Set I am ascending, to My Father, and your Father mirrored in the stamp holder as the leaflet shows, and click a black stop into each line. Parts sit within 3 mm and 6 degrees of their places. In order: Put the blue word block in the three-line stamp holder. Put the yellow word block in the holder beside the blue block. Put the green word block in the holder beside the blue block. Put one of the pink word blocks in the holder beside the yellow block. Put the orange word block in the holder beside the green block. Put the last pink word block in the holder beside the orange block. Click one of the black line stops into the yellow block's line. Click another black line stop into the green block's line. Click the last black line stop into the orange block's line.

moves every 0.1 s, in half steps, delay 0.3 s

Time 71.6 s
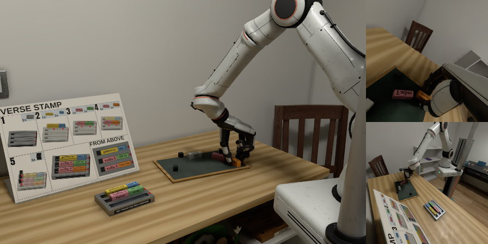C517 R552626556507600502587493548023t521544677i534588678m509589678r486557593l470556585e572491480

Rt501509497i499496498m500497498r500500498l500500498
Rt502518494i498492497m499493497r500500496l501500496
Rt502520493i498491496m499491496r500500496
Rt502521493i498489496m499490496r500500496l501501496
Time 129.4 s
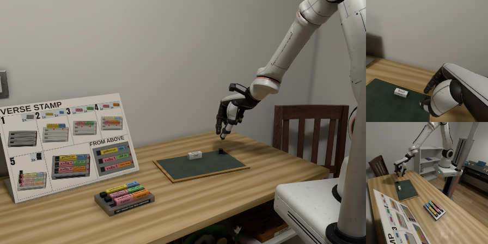C517 R542608573470595500472491596007t521546677i522587678m509562605r486557594l470556585e600477475

R516514509500506500500
R507506505
hold
R502496500
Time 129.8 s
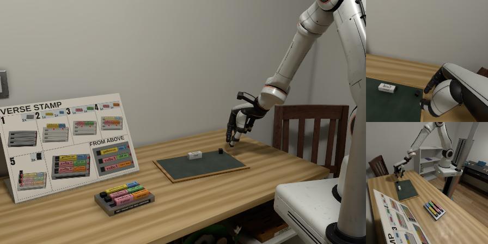C517 R551618579469595500480494598007t521546677i522587678m509562605r486557594l470556585e601481483

hold
R502498500
hold
R500498500t500498500i500502500
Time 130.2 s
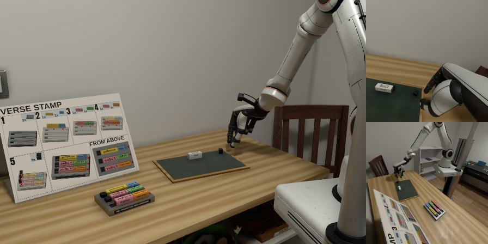C517 R552619580469595500482494598007t521546677i522587678m509562605r486557594l470556585e601482483

R492500502500506500500
R484502503500512500500i499502500
R480502504502512498500
R479500505502512500500
